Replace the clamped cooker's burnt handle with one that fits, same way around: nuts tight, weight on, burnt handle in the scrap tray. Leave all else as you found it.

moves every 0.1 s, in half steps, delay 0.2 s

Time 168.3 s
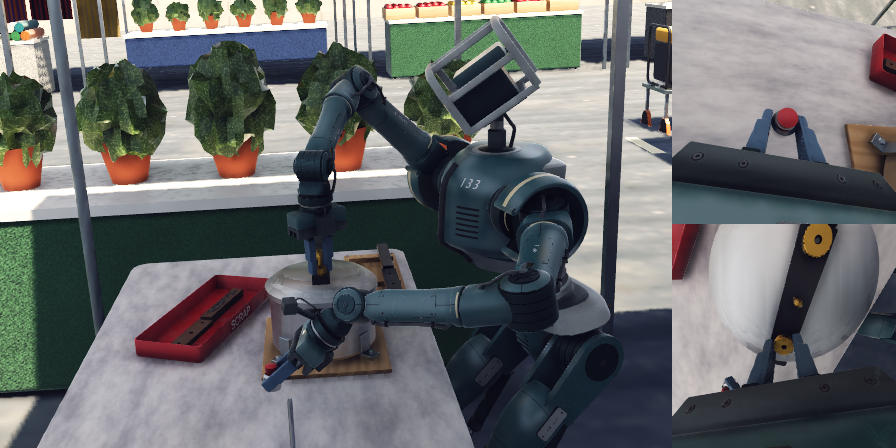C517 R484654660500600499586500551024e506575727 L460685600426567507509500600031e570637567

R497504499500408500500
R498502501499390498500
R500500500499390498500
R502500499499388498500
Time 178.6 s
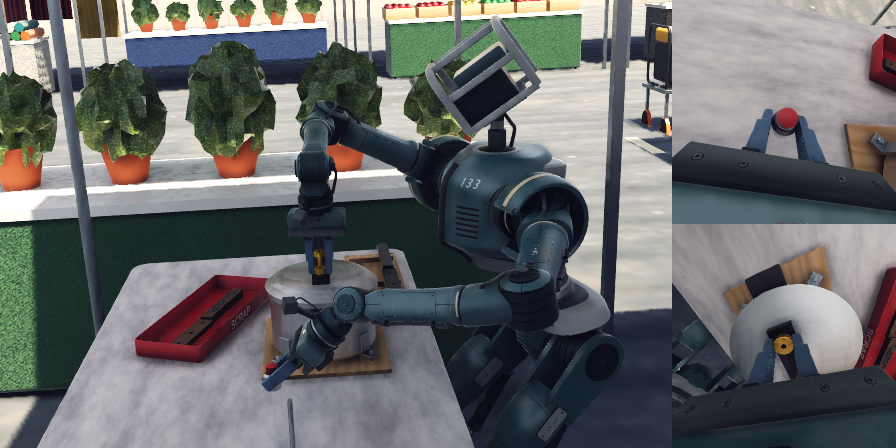C517 R484655660501600501403500522024e490592734 L460684600426567507509500600031e570637567

R496502498501614502500
R496502498502614503500e523470488
R496502498502612503500
R496502498502612503500
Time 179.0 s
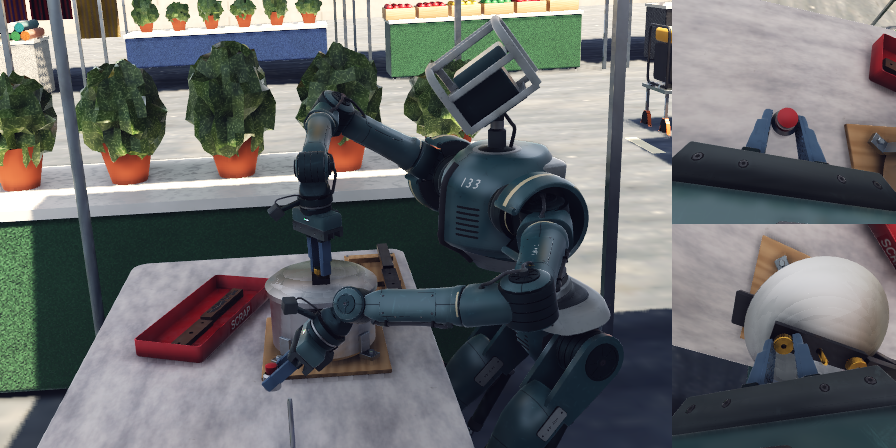C517 R484655660502600500451501587024e493587733 L460684600426567507509500600031e570637567

R496502498504612502500
R496502500504612502500e532470483
R496502500501612502500
R496502500503604501500
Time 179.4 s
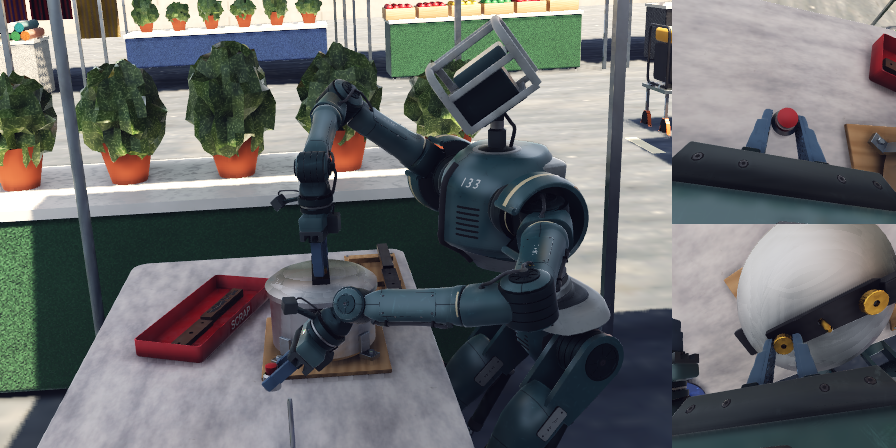C517 R484655660501600499532500595024e498581731 L460684600426567507509500600031e570637567

R496502500503566501500
hold
hold
hold
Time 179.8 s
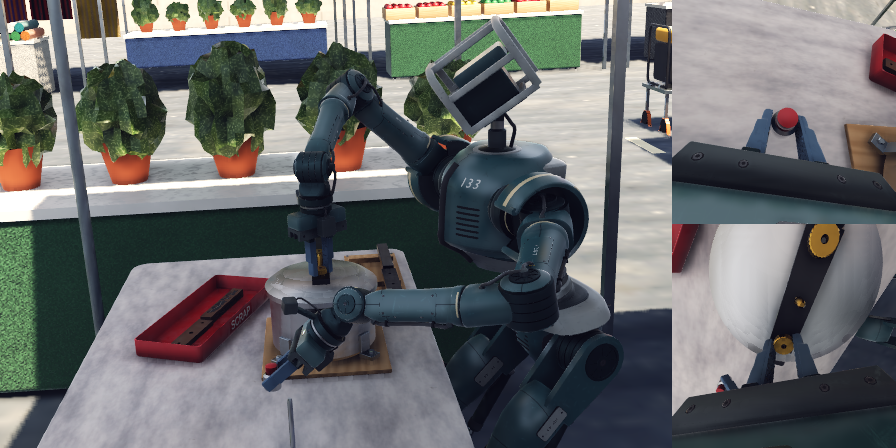C517 R484655660501600499585500553024e504576728 L460684600426567507509500600031e570637567

R500500500500500500500
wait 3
R498502501501454502510
R497502502500408500500
R498500501499390498500
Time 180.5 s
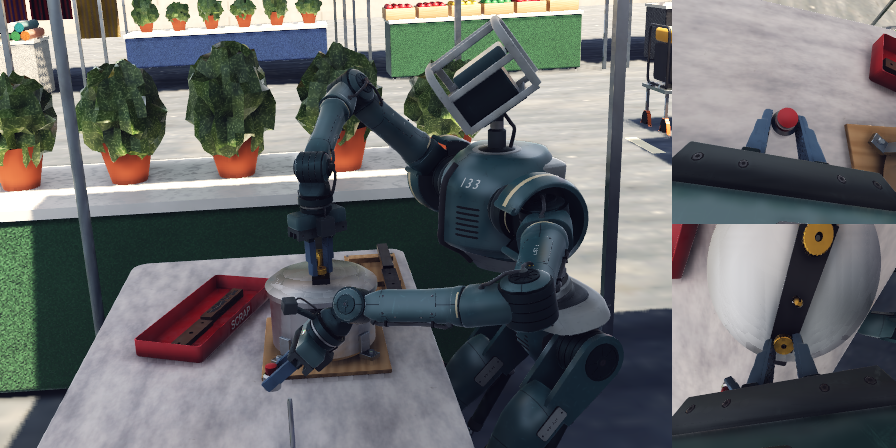C517 R484655660501600499586500551024e504576728 L460684600426567507509500600031e570637567

R500500500499388498500
R500500500500388500500
R500500500500388500500
R500500500499388498500e481524507
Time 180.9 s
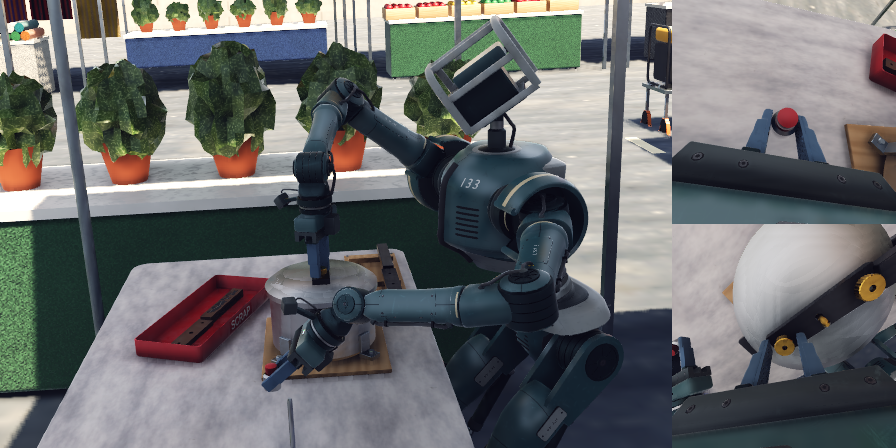C517 R484655660501600500529500596034e498582731 L460684600426567507509500600031e570637567

R500500500499388498500
R500500500497388499500
R500500500497388499500
R500500500500388500500
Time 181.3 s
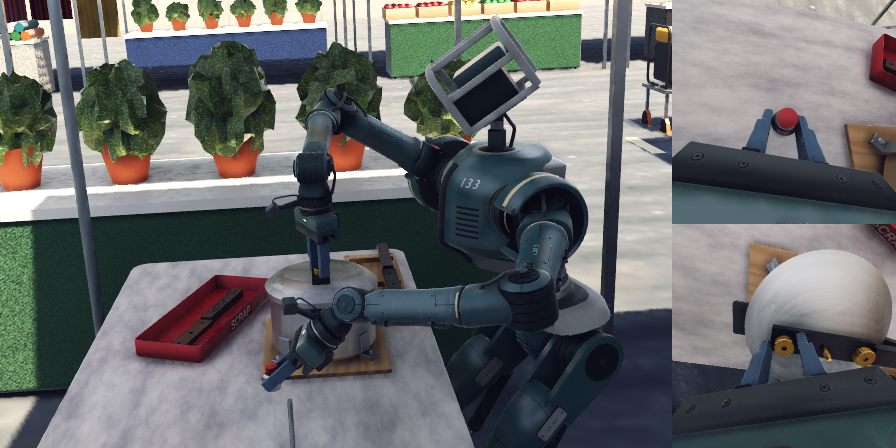C517 R484655660501600501448500586034e493587732 L460684600426567507509500600031e570637567

R500500500500388500500e488520503
R500500500499388498500
R501500502499386498500
R500500500499388498500
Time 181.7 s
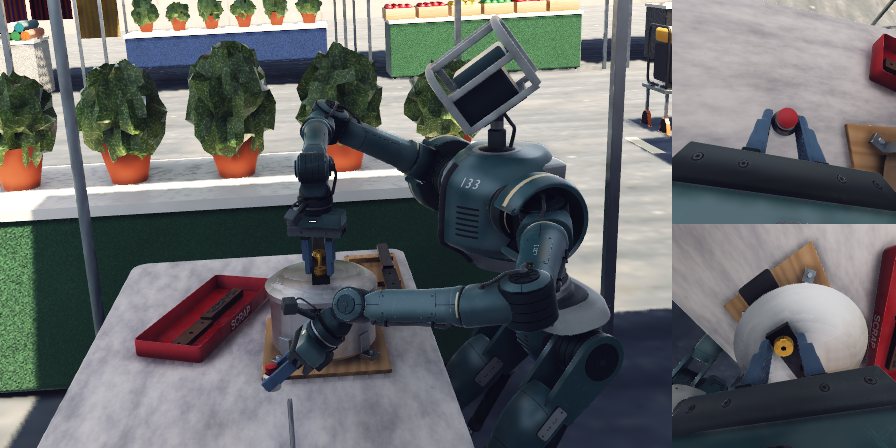C517 R484655660500600501404500529034e490593734 L460684600426567507509500600031e570637567

R500500500500388500500
R500500500500388500500e494516501
R500500500499388498500
R500500500499388498500
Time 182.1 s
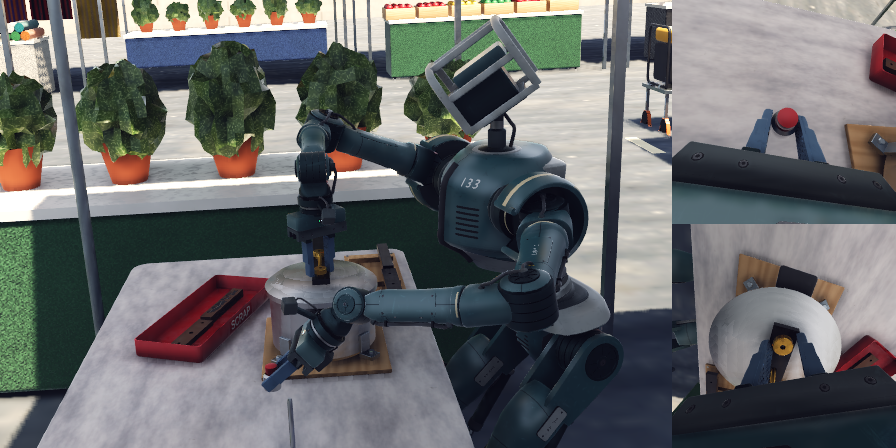C517 R484655660500600500414500449034e487599734 L460684600426567507509500600031e570637567

R499500498499388498500
R502500499500386500500
R500500500500388500500e496512500
R500500500499388498500
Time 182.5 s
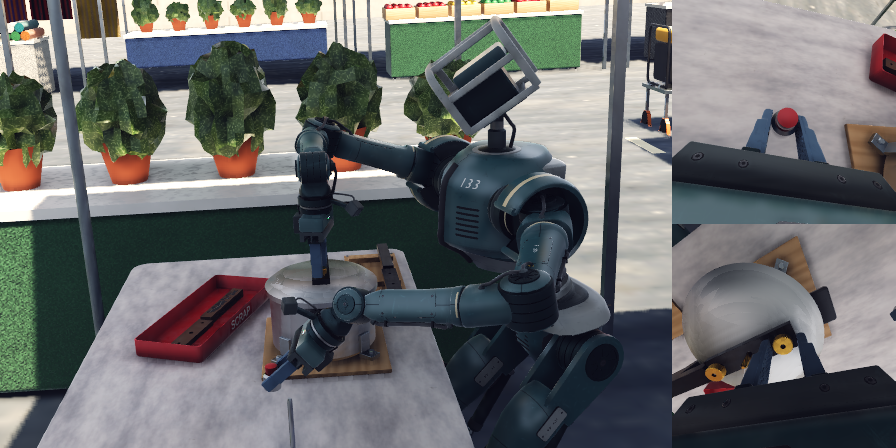C517 R484655660500600500491500400034e485603734 L460684600426567507509500600031e570637567

R500500500499388498500
R500500500499388498500
R500500500500404500466
R500502500500482500500
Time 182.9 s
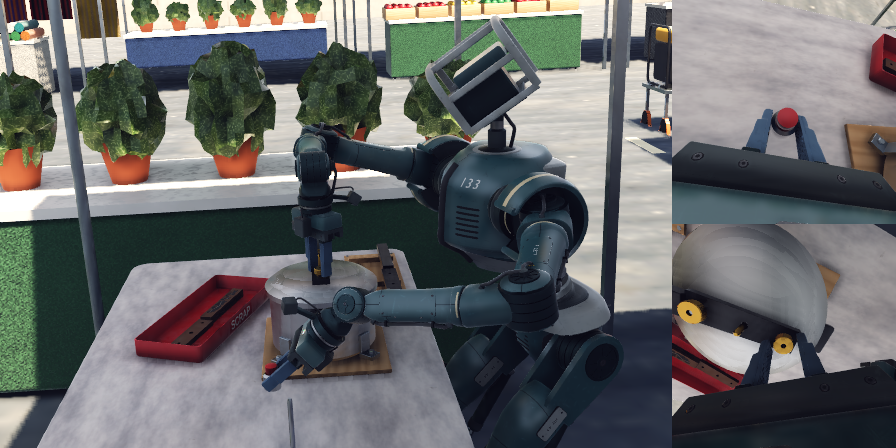C517 R484655660500600500568500427034e484607735 L460684600426567507509500600031e570637567

R502500499500562500500e504484502
R500500500501602502500
R500500500501612502500
R500500500501614502500
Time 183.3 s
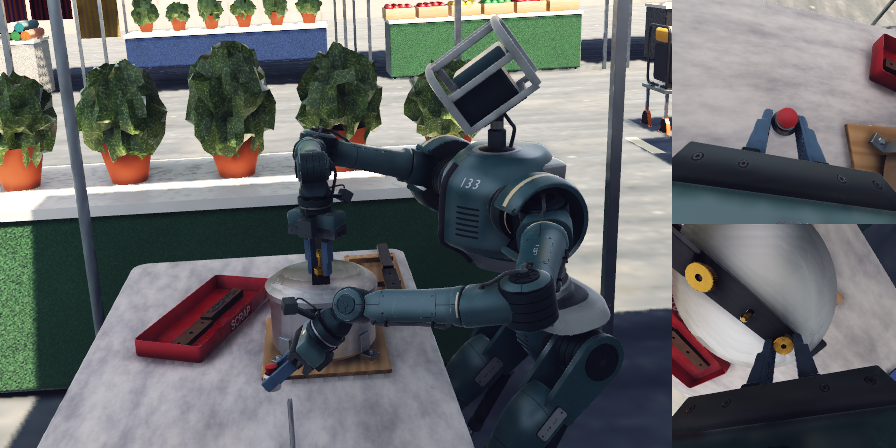C517 R484655660500600499579499439025e484607734 L460684600426567507509500600031e570637567

R500500500501614502500
R500500500501612502500e510476496
R502500499503612501500
R502500499503612501500
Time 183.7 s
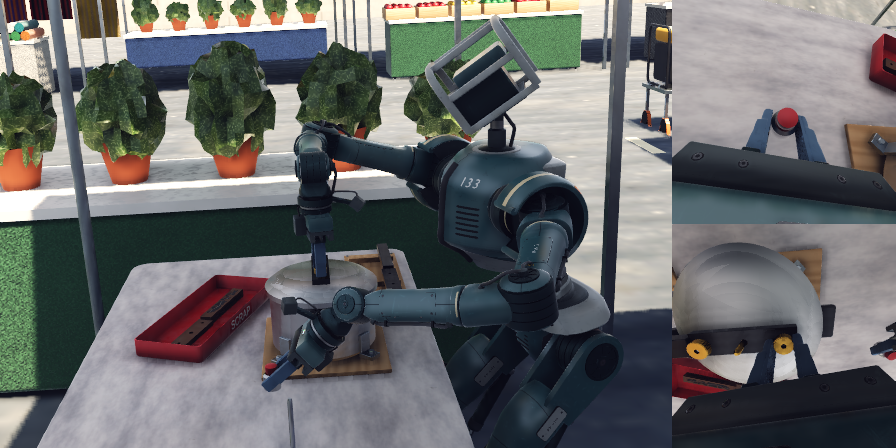C517 R484655660500600499508499400024e485604735 L460684600426567507509500600031e570637567

R501500497503612501500
R501500497501612502500
R501500497501614502500e512474497
R501500497501614502500
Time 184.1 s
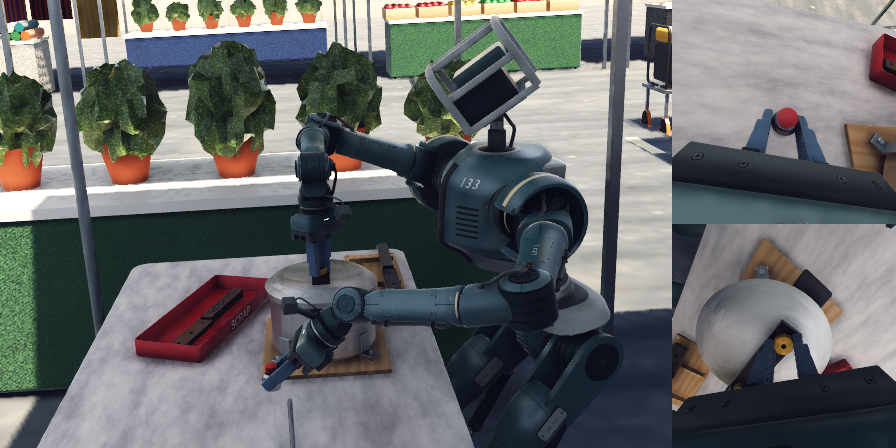C517 R484656660500600500432500427024e486599735 L460684600426567507509500600031e570637567

R500500496501612502500
R500500496501612502500
R498500497501612502500e516472495
R498500497499614503500
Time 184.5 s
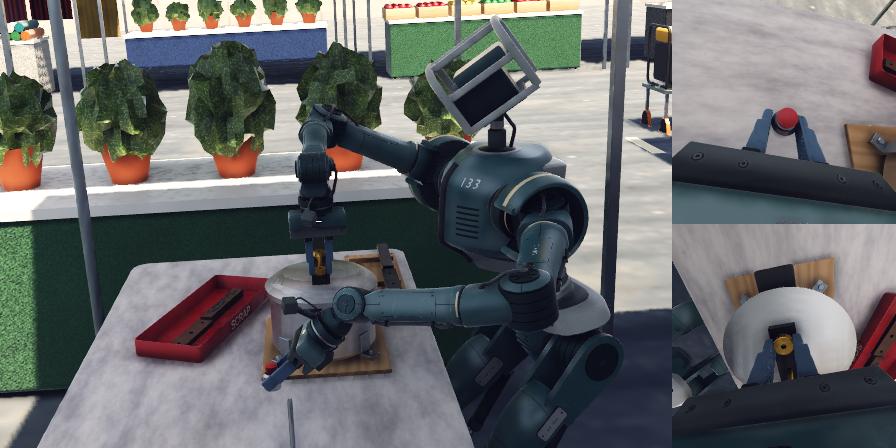C517 R484656660500600501400500491024e489595734 L460684600426567507509500600031e570637567

R498500497499614503500
R496500498501612502500
R496500498502612503500
R496500498502612503500e527468486
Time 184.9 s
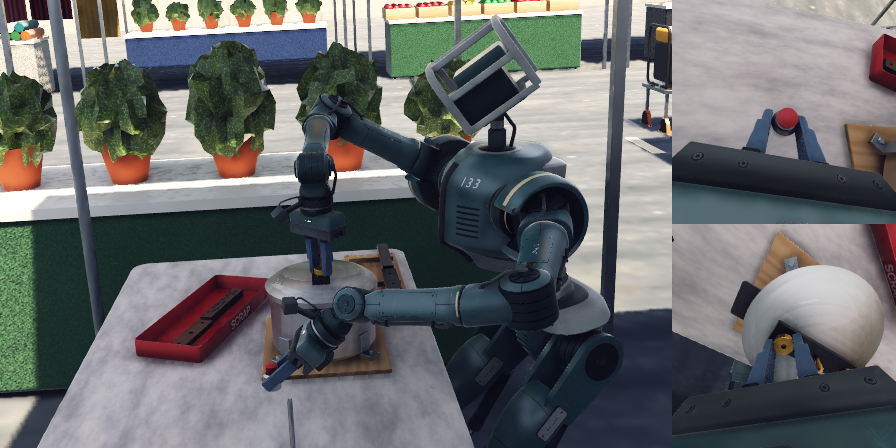C517 R484656660501600500427501568024e492589733 L460684600426567507509500600031e570637567

R496500498502614503500
R494502499504614502500
R496502500504612502500
R496502500504612502500
